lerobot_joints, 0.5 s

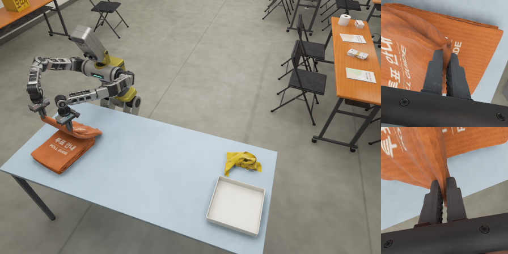R joints 121 15 -117 63 -60 85 -43, 557 -105 252, 11 -1 -99, 99 -10 11, 7. L joints 113 17 -105 55 109 -91 -59, 579 129 252, 10 -1 -99, 99 -10 11, 7. Torso joints 356. Base. Camera 1310 1242 1430, -64 -26 -72, -39 92 1
{"right_j1.pos": 120.7, "right_j2.pos": 14.5, "right_j3.pos": -116.5, "right_j4.pos": 62.8, "right_j5.pos": -60.1, "right_j6.pos": 85.0, "right_j7.pos": -43.2, "right_grip.pos": 7, "left_j1.pos": 113.2, "left_j2.pos": 16.7, "left_j3.pos": -104.7, "left_j4.pos": 55.5, "left_j5.pos": 109.4, "left_j6.pos": -91.3, "left_j7.pos": -58.9, "left_grip.pos": 6, "t1.pos": 356.0, "forward.pos": 0.0, "left.pos": 0.0, "turn_left.pos": 0.0}

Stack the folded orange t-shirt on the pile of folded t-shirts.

{"right_j1.pos": 118.7, "right_j2.pos": 14.2, "right_j3.pos": -117.6, "right_j4.pos": 62.5, "right_j5.pos": -63.5, "right_j6.pos": 80.2, "right_j7.pos": -43.1, "right_grip.pos": 6, "left_j1.pos": 110.9, "left_j2.pos": 16.0, "left_j3.pos": -105.0, "left_j4.pos": 54.5, "left_j5.pos": 106.3, "left_j6.pos": -86.6, "left_j7.pos": -59.2, "left_grip.pos": 6, "t1.pos": 356.1, "forward.pos": 0.0, "left.pos": 0.0, "turn_left.pos": 0.0}
